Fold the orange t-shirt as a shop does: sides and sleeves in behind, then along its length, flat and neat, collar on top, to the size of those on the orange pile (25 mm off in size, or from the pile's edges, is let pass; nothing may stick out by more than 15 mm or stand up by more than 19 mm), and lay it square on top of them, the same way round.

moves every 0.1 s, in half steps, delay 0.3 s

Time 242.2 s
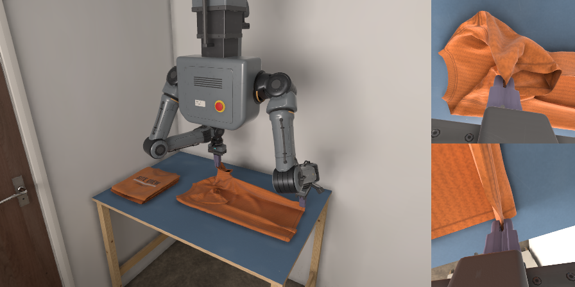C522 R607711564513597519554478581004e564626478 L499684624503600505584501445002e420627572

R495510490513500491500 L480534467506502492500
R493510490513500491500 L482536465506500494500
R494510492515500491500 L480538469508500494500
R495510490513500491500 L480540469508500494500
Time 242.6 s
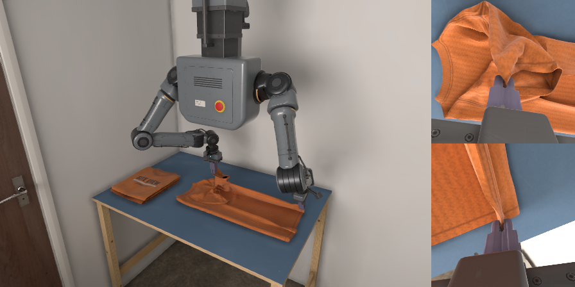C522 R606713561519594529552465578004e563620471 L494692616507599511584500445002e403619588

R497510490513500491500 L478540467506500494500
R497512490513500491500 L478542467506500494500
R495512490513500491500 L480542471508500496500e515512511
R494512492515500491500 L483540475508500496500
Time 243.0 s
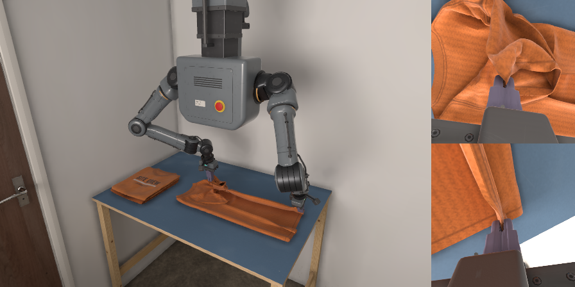C522 R604715559526589538549454574004e560617468 L490700610511598518584500445002e401614613

R498510496512500493500 L485540477508500494500
R496510496510500493500 L485538477508500494500
R496508496510500493500 L489532481506500496500
R498508496508500494500 L491526487504500498500
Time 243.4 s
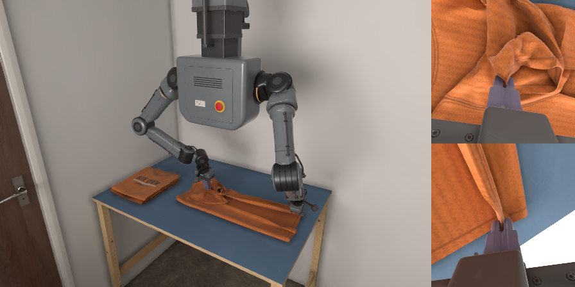C522 R604718557531583547545444569004e557616467 L486709603515596523584500445002e404617612

R500506498506500496500 L494520492504500498500
R500504500504500498500 L496514494
hold
R500500500 L500500498500500498500
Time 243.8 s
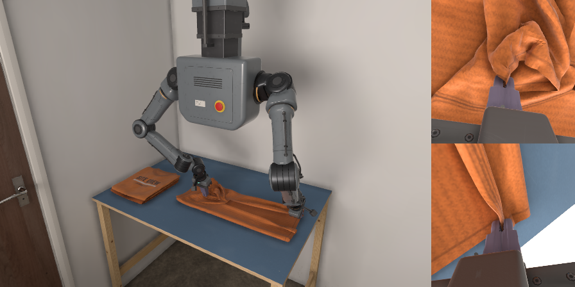C522 R603720556535578553543437565004e555616467 L483716600518594528584501445002e405619609

L500500500
hold
hold
hold
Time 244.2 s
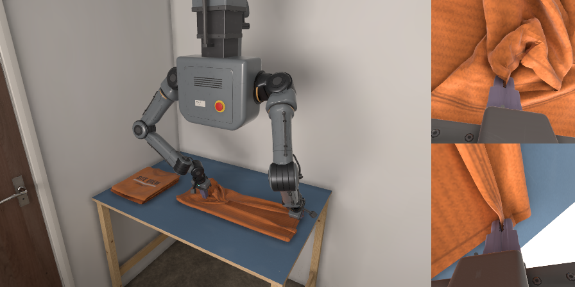C522 R603720556535577554542436564004e555616467 L483717599519594529584500445002e405619608

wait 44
L500494500498500502500
L502486502
L506480504496500502500
L508476504496500504500
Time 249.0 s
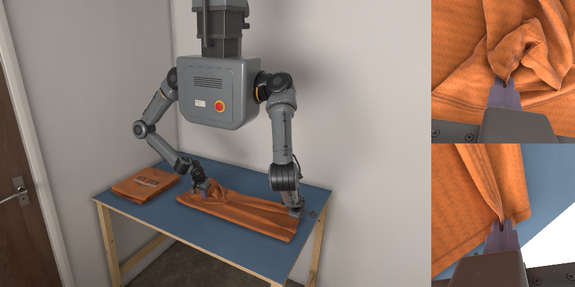C522 R603720556535577553542436564004e555616467 L483717599518594528584500445002e405619608

L510470507494500506500
L512468509494500506500
L513464513492500506500e499492522
L517460513490500505500
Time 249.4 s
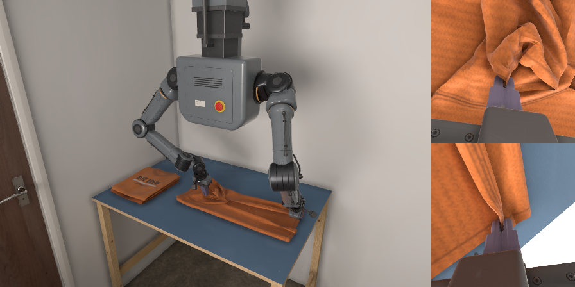C522 R603720556535577553542436564004e555616467 L484712600516596525583500445002e404618610

L521456517490498505500
L525456518488498507500
L529458520488500507500
L529460524490502507500
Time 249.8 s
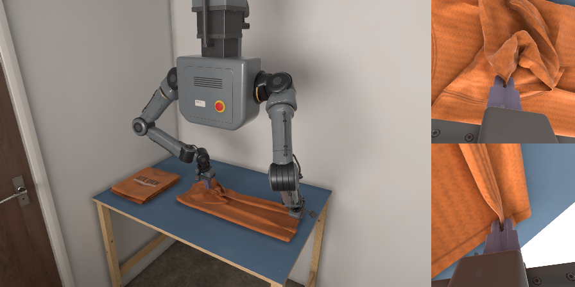C522 R603720556535577554542436564004e555616467 L488703603512598518584500445002e403616614

L527464526490500507500
L526468532490500507500
L528472536490500507500
L530472540492498508500
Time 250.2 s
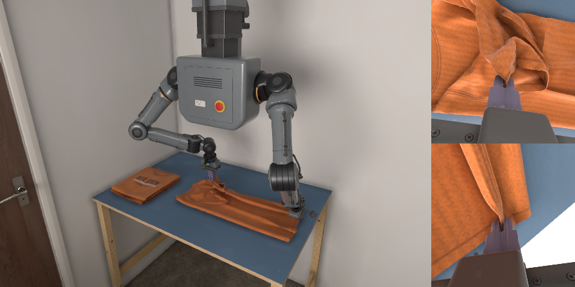C522 R603720556535577553542436564004e555616467 L494694608506599509583500445002e403620593

L532476540494498506500
L534480540496500504500
L536484540
L534488540
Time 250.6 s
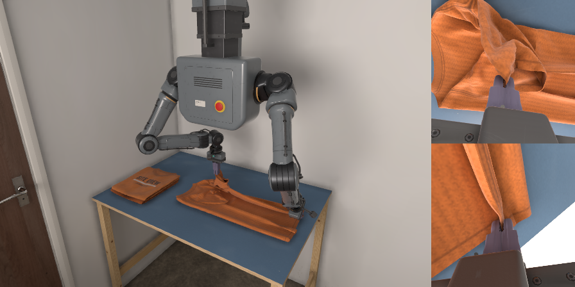C522 R603720556535577553542436564004e555616467 L501688616501600501584500446002e419628574

L520494527500500500500
L508498508
hold
hold
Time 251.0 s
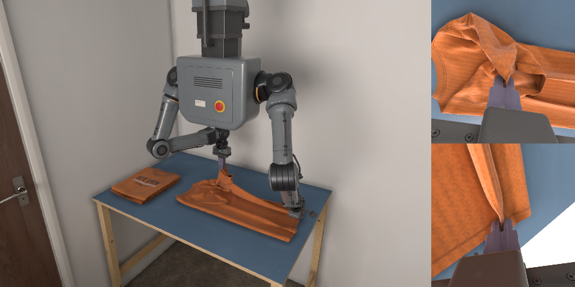C522 R603720556535577553542436564004e555616467 L507685624500600500584500445002e430633576

hold
hold
L500500500
hold
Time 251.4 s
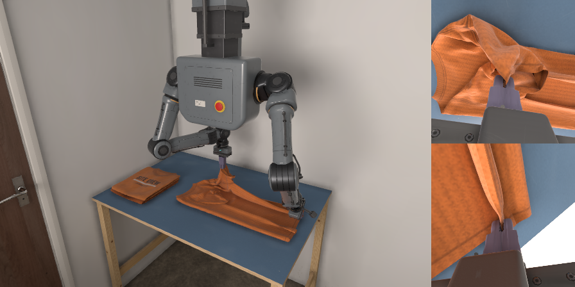C522 R603720556535577553542436564004e555616467 L507685623500600500584500445002e430633576

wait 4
L517500519
L532500540
L539502546
L535506544
L533510544
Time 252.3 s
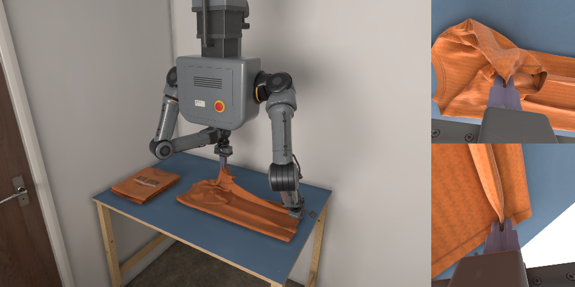C522 R603720556535577553542436564004e555616467 L511685628500600500584500445002e435635578

L535514544
L533520544
L531526544
L531530544
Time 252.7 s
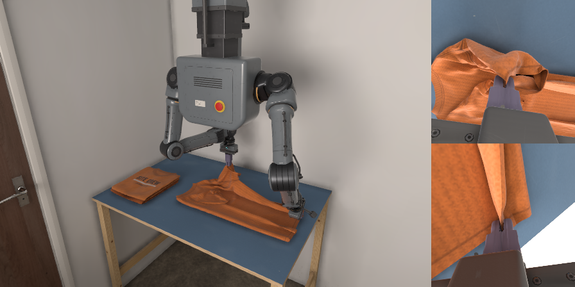C522 R603720556535577553542436564004e555616467 L519688638500600500584500445002e446638584

L532534542
L530540540
L528544538
L526546534
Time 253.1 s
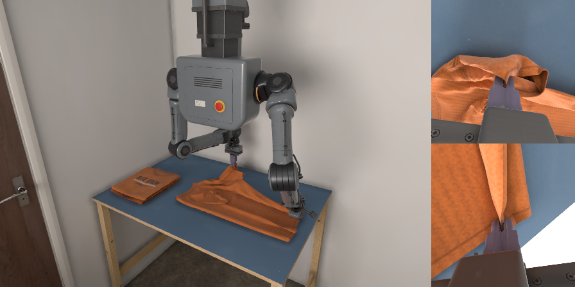C522 R603720556535577553542436564004e555616467 L526694647500600500584500445002e455639591

L522546529
L517544525
L515540521
L513536517
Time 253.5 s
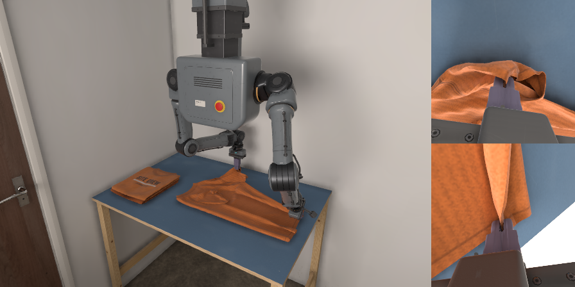C522 R603720556535577553542436564004e555616467 L532705655500600500584500445002e463639597

L509532513
L505526510
L504520506
L504510504
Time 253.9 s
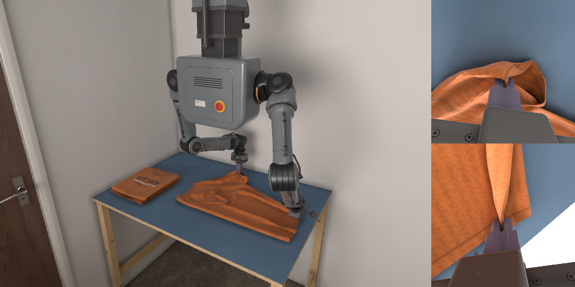C522 R603720556535577553542436564004e555616467 L535713659500600500584500445002e467639601

hold
hold
hold
hold
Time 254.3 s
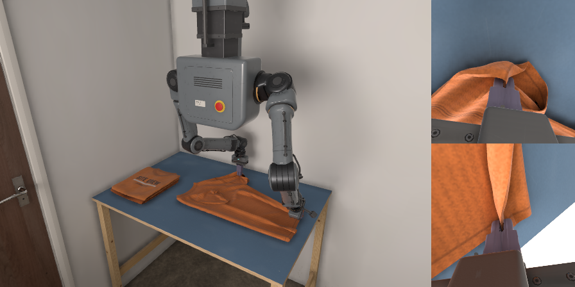C522 R603720556535577553542436564004e555616467 L535716660500600500584500445002e468638603

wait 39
L502500504
L506502508
L509504513
L511506515
L511506517
L509506517
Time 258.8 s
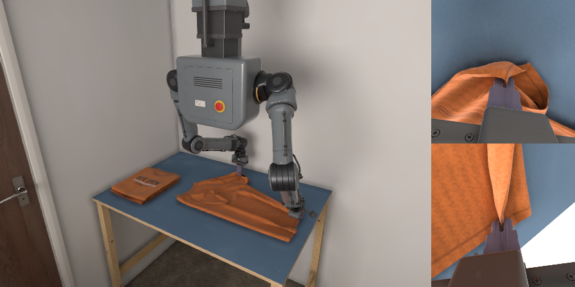C522 R603720556535577553542436564004e555616467 L536716661500600500584500445002e470638604

L509508515
L509510513
L509508513
L509508515
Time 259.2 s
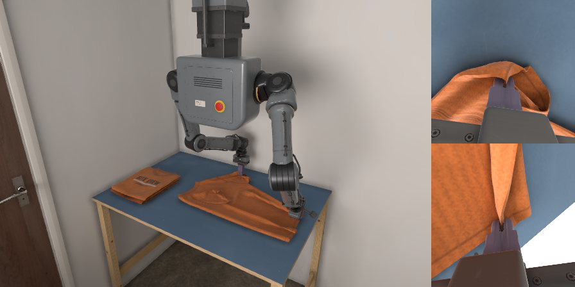C522 R603720556535577553542436564004e555616467 L538718664500600500584500445002e473637607

L507508510
L506506508500500500510
hold
hold
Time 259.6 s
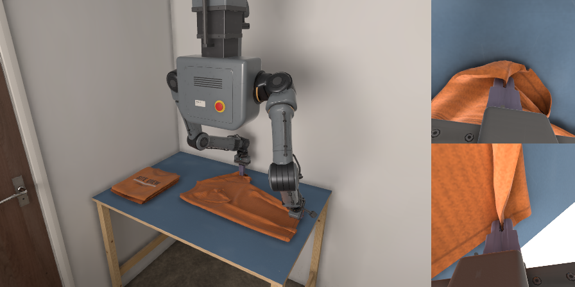C522 R603720556535577553542436564004e555616467 L540720667500600500584500445002e476636610

hold
hold
hold
L500500500500500500508
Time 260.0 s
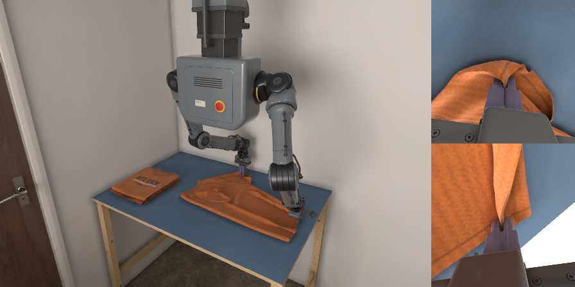C522 R603720556535577553542436564004e555616467 L541720668500600500584500445012e477636611

hold
L500500500500500500504
hold
hold
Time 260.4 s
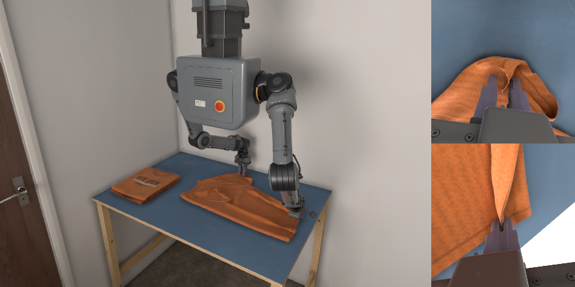C522 R603720556535577553542436564004e555616467 L540720668500600500584500445020e477636611

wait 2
L500498500
L500494500
L500488502
L500486504
L500482504
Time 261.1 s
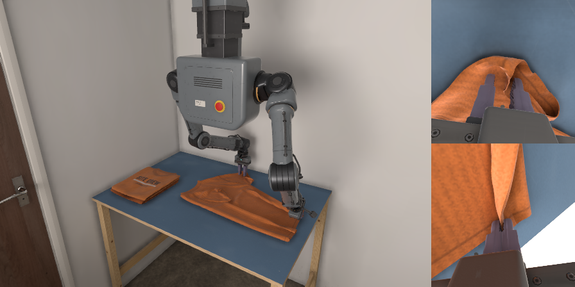C522 R603720556535577553542436564004e555616467 L541720668500600500584500445024e477636611

L500480504500502500500
L498482504500510500500
L498482504500520500500
L496480504500528500500
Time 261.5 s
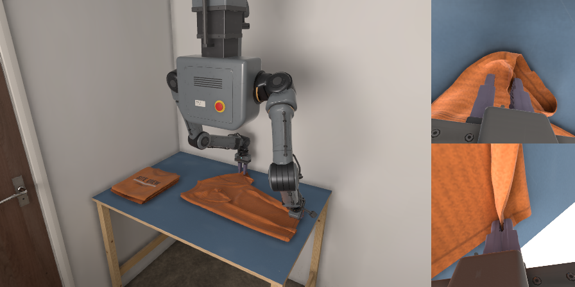C522 R603720556535577553542436564004e555616467 L541716669500600500584500445024e476636610

L496480506500532500506
L494482506500534500500
L494482506500536500512
L492484506500536500500
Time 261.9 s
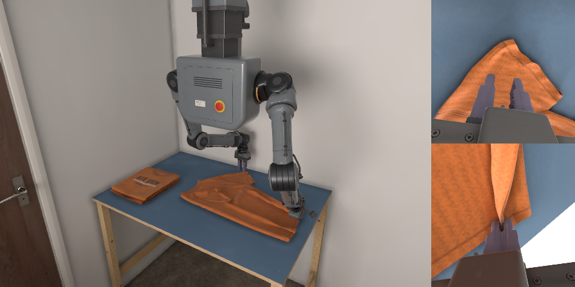C522 R603720556535577553542436564004e555616467 L540712670500600500573500432024e474636611

L492484506500534500510
L492484506500534500500
L492484508500534500505
L490486507500532500500
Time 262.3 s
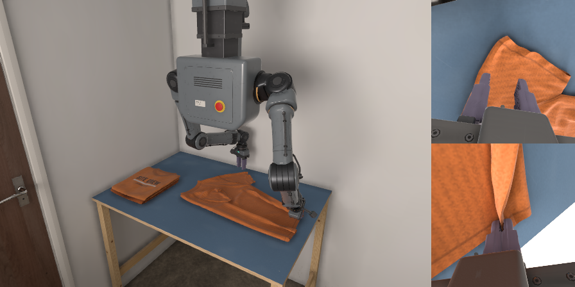C522 R603720556535577553542436564004e555616467 L538708671500600500552500415042e472636611

L492488506500528500500
L494492502500520500500
L496494502500512500500
L496496502500506502500
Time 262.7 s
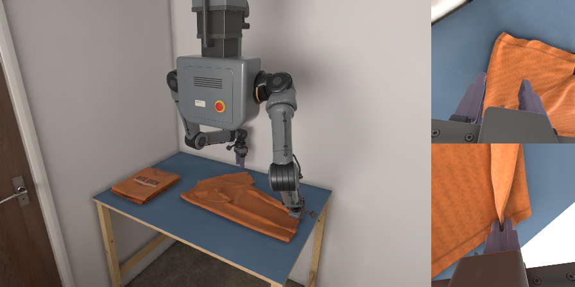C522 R603720556535577553542436564004e555616467 L536705672500600501529500404048e471636612

L500498500500502500503
L502500500
hold
hold
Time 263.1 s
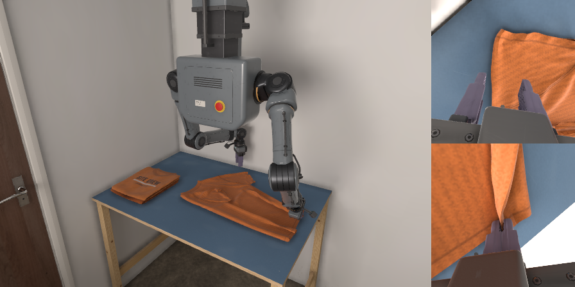C522 R603720556535577553542436564004e555616467 L535703673500600501520501402048e471636612

L500500500
hold
hold
L504504502500504502500
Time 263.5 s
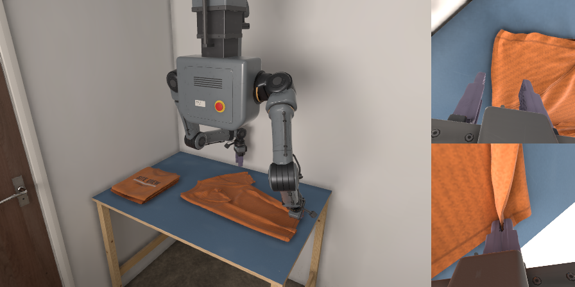C522 R603720556535577553542436564004e555616467 L535704673500600501520500402051e471636612

L510508503500510502495
L518512505500516500500
L522518507498520500492
L524522507500524500500
L522522507500526500497
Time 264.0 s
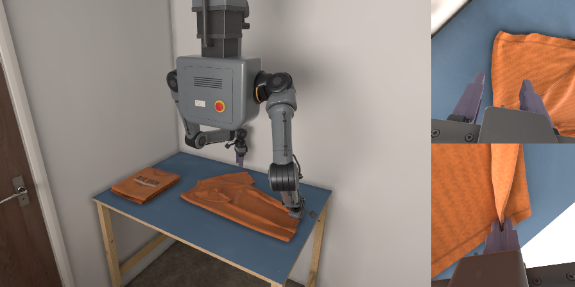C522 R603720556535577553542436564004e555616467 L537705673500600501515501401051e473636614

L518524505500526500500
L520524505500524500500
L516526505500524500500
L514526505500526500500
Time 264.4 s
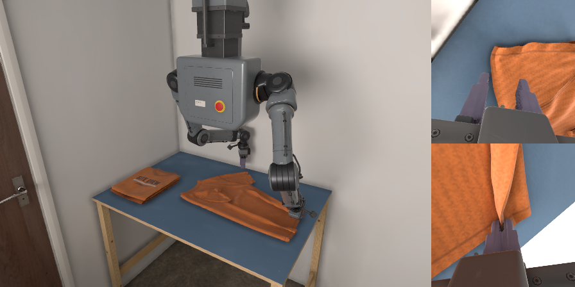C522 R603720556535577553542436564004e555616467 L542710675499600500496500400040e476633621

L510526503500526500500
L510526503500522500500
L506528500500514500500
L504526500
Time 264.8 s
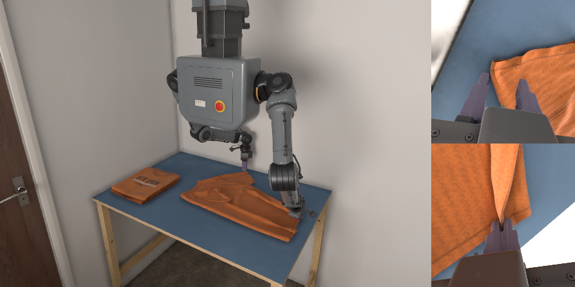C522 R603720556535577553542436564004e555616467 L545716676499600500477500403040e479630627

L502520500
L502514500
hold
hold
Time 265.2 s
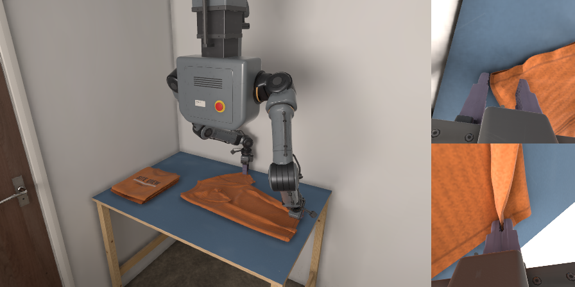C522 R603720556535577553542436564004e555616467 L546721676499600500469500405040e482627630

L500500502500500500491
hold
L500500500
hold
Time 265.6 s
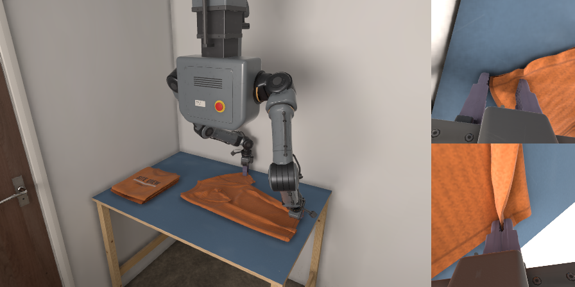C522 R603720556535577553542436564004e555616467 L546723676499600500469500405040e483627630

hold
hold
L500500500500500500494
L498500498
L498500496500500500493
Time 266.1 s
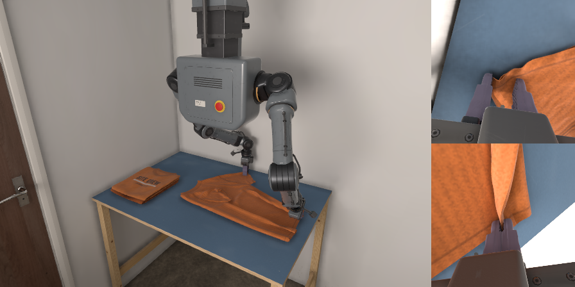C522 R603720556535577553542436564004e555616467 L546723676499600500469500405031e483627630

L498500494
L498500494500500500493
L498500494
L498500494500500500496
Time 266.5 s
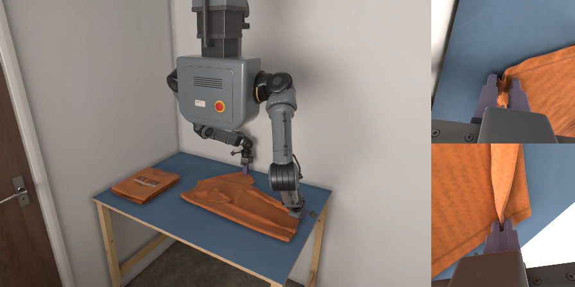C522 R603720556535577553542436564004e555616467 L546723675499600500469500405018e482628630

L498502494
L498502494500500500495
L496500494
L496500492
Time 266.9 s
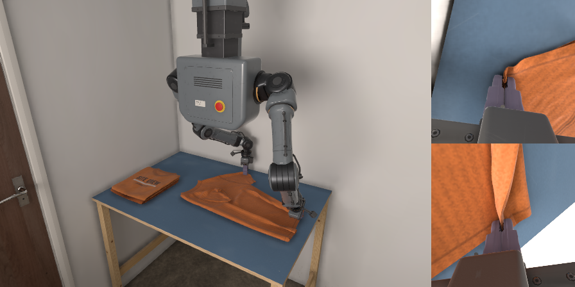C522 R603720556535577553542436564004e555616467 L546723674499600500469500405005e481628629

L498502494
hold
L500500498
hold
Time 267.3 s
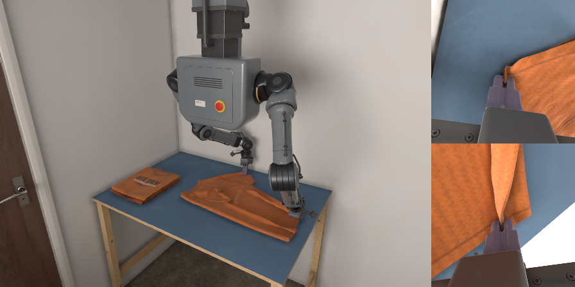C522 R603720556535577553542436564004e555616467 L545723673499600500469500405003e480629628

hold
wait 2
L498496500
L498490498
L498484498
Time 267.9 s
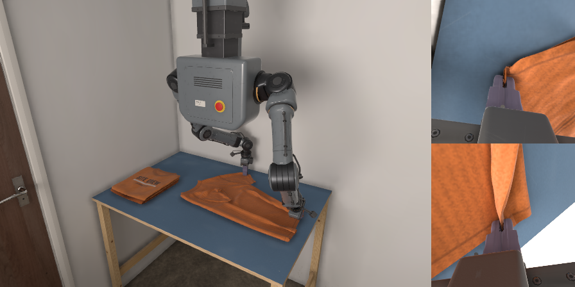C522 R603720556535577553542436564004e555616467 L545723672499600500469500405003e480629627

L498480498
L496476496
L494472494
L494468494
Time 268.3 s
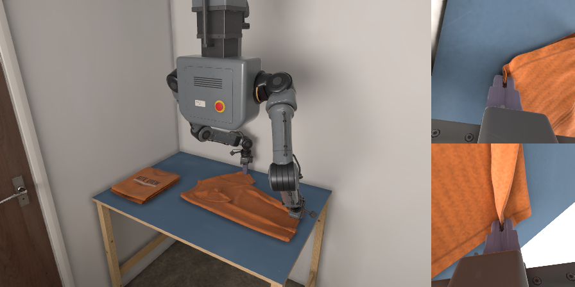C522 R603720556535577553542436564004e555616467 L545719672499600500469500405003e478630626

L492464492
L491460487
R500498500 L487458483498500500500
L485454481
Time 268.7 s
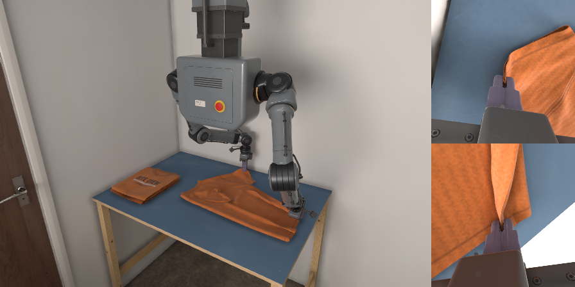C522 R603720556535577553542436564004e555616467 L544712671499600500469500405003e475633622

L483452479
L481454475
L480454473
R498500498 L476456470
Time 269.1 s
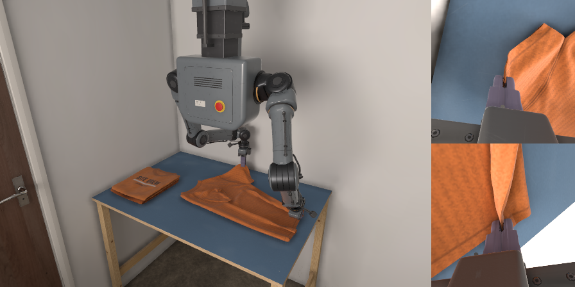C522 R603720556535577553542436564004e555616467 L540702666500600500469500405003e473636613

L472460470
L472464466502500500500
R500498500 L472464464504502500500
L470468464506506498500
